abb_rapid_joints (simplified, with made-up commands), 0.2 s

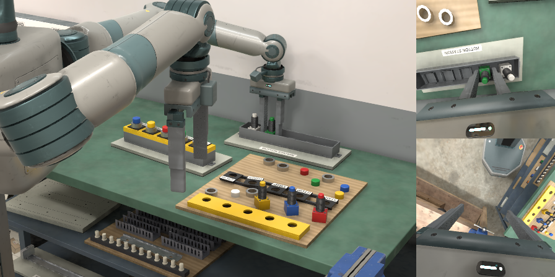R joints 112 39 -86 115 -67 98 -102, 495 -166 312, 0 0 -100, 0 100 0, 128. L joints 92 82 -105 79 93 -77 69, 494 711 40, 0 0 -100, -95 30 0, 38. Torso joints 710. Base. Camera 807 -1221 820, -24 89 -38, 97 25 0
T_ROB_R: MoveAbsJ [112.3,39.3,-86.4,115.5,-66.7,98.2,-101.6], v10, fine, tool0;
T_ROB_R: g_MoveTo 128.0;
T_ROB_L: MoveAbsJ [92.4,81.9,-104.9,79.1,92.7,-77.3,69.2], v10, fine, tool0;
T_ROB_L: g_MoveTo 38.4;
Set_torso [709.9];
Set_base [0.0,0.0,0.0];

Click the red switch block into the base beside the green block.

T_ROB_L: MoveAbsJ [93.4,82.2,-104.0,79.5,92.4,-79.2,69.4], v40, fine, tool0;
Set_base [0.0,-0.1,0.0];
